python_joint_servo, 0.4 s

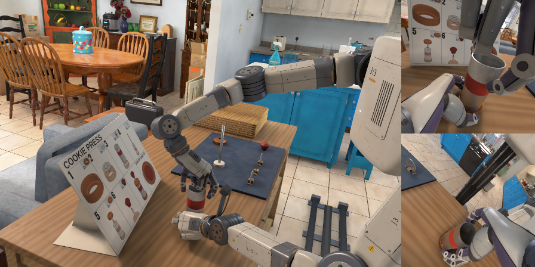R joints 74 12 -99 52 -68 96 45, 525 -89 133, 0 1 -100, -99 13 0, 66, tips 15 6 124, 23 88 126, 6 88 126, -10 40 64, -22 39 57. L joints 26 16 -62 73 26 -17 68, 526 -84 19, -4 -74 -67, -100 5 0, 59, tips 15 -10 124, 24 -84 125, 6 -84 125, -11 -43 56, -22 -42 51. Torso joints 792. Base. Camera 483 718 656, 5 -92 -38, -99 -9 8
right.servo_j([1.289, 0.209, -1.727, 0.903, -1.178, 1.669, 0.792])
right.gripper.move(0.066)
right.move_thumb(0.015, 0.006, 0.124)
right.move_index(0.023, 0.088, 0.126)
right.move_middle(0.006, 0.088, 0.126)
right.move_ring(-0.010, 0.040, 0.064)
right.move_little(-0.022, 0.039, 0.057)
left.servo_j([0.452, 0.275, -1.081, 1.278, 0.445, -0.299, 1.184])
left.gripper.move(0.059)
left.move_thumb(0.015, -0.010, 0.124)
left.move_index(0.024, -0.084, 0.125)
left.move_middle(0.006, -0.084, 0.125)
left.move_ring(-0.011, -0.043, 0.056)
left.move_little(-0.022, -0.042, 0.051)
torso.move(0.792)
base.move(0.000, 0.000, 0.000)

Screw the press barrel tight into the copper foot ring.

right.servo_j([1.361, 0.083, -1.905, 1.008, -1.466, 1.796, 0.157])
right.move_thumb(0.015, 0.006, 0.125)
right.move_index(0.023, 0.089, 0.126)
right.move_middle(0.006, 0.087, 0.126)
right.move_ring(-0.010, 0.040, 0.065)
right.move_little(-0.021, 0.039, 0.060)
left.servo_j([0.453, 0.275, -1.083, 1.277, 0.448, -0.300, 1.185])
left.gripper.move(0.043)
left.move_thumb(0.018, -0.044, 0.118)
left.move_index(0.022, -0.067, 0.123)
left.move_middle(0.006, -0.069, 0.122)
